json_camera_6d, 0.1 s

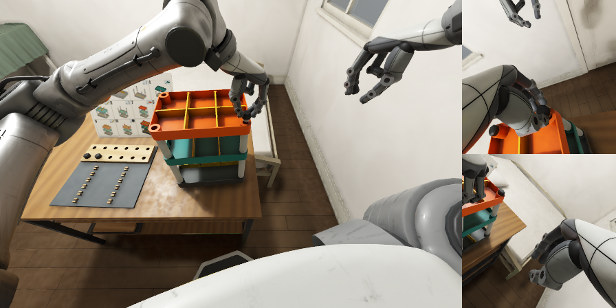R 290 -139 372, -1 61 79, -28 -76 59, 19, tips 16 33 134, 26 68 135, 6 68 136, -10 43 71. L 41 -110 428, -3 63 77, -94 25 -24, 16, tips 16 -34 134, 26 -67 135, 5 -66 135, -11 -47 60. Base. Head -17 52. Camera 627, 0 -62 -79
{"right": {"position": [0.290, -0.139, 0.372], "rotation": [-0.959, 0.220, -0.180, -0.284, -0.758, 0.587], "gripper": 0.019, "thumb": [0.016, 0.033, 0.134], "index": [0.026, 0.068, 0.135], "middle": [0.006, 0.068, 0.136], "ring": [-0.010, 0.043, 0.071]}, "left": {"position": [0.041, -0.110, 0.428], "rotation": [0.343, 0.736, -0.584, -0.939, 0.246, -0.241], "gripper": 0.016, "thumb": [0.016, -0.034, 0.134], "index": [0.026, -0.067, 0.135], "middle": [0.005, -0.066, 0.135], "ring": [-0.011, -0.047, 0.060]}, "base": [0.000, 0.000, 0.000], "head": [-0.301, 0.901]}

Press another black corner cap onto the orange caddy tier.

{"right": {"position": [0.290, -0.139, 0.372], "rotation": [-0.959, 0.220, -0.180, -0.284, -0.758, 0.587], "gripper": 0.019, "thumb": [0.016, 0.033, 0.134], "index": [0.026, 0.068, 0.135], "middle": [0.007, 0.068, 0.136], "ring": [-0.010, 0.043, 0.071]}, "left": {"position": [0.040, -0.106, 0.434], "rotation": [0.343, 0.736, -0.584, -0.939, 0.246, -0.241], "gripper": 0.001, "thumb": [0.018, -0.071, 0.117], "index": [0.022, -0.047, 0.127], "middle": [0.006, -0.048, 0.126], "ring": [-0.011, -0.046, 0.060]}, "base": [0.000, 0.000, 0.000], "head": [-0.301, 0.901]}
